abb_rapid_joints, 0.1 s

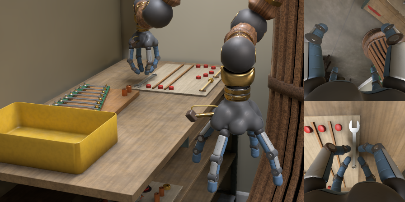R joints 18 36 93 92 -36 -90 -17, 189 -754 67, 0 0 -100, -8 -100 0, 38, tips 0 -29 179, 29 0 179, 0 29 179, -29 0 179. L joints -70 37 113 113 -33 -96 64, 477 328 105, 0 0 -100, 44 -90 0, 195, tips 0 110 179, 110 0 179, 0 -110 179, -110 0 179. Torso joints 590. Base. Camera 1157 1236 653, -43 -85 -32, -89 46 -2
T_ROB_R: MoveAbsJ [17.7,36.1,93.2,92.3,-36.1,-90.1,-17.1], vmax, fine, tool0;
T_ROB_R: g_MoveTo 38.2;
T_ROB_R: Set_thumb [0.0,-28.8,178.9];
T_ROB_R: Set_index [29.3,-0.2,178.7];
T_ROB_R: Set_middle [0.2,29.0,179.2];
T_ROB_R: Set_ring [-29.0,-0.5,179.0];
T_ROB_L: MoveAbsJ [-69.6,36.5,113.1,113.5,-33.3,-96.3,63.8], vmax, fine, tool0;
T_ROB_L: g_MoveTo 195.4;
T_ROB_L: Set_thumb [0.0,109.7,178.8];
T_ROB_L: Set_index [109.8,0.0,178.8];
T_ROB_L: Set_middle [0.0,-109.8,178.8];
T_ROB_L: Set_ring [-109.8,0.0,178.8];
Set_torso [590.4];
Set_base [0.0,0.0,0.0];

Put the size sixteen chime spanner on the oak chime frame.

T_ROB_R: MoveAbsJ [18.4,35.8,93.3,91.3,-35.6,-89.4,-17.0], vmax, fine, tool0;
T_ROB_R: g_MoveTo 38.1;
T_ROB_R: Set_index [29.4,-0.2,178.7];
T_ROB_R: Set_middle [0.1,29.7,179.0];
T_ROB_R: Set_ring [-28.9,-0.5,179.1];
Set_base [0.0,-0.1,0.0];
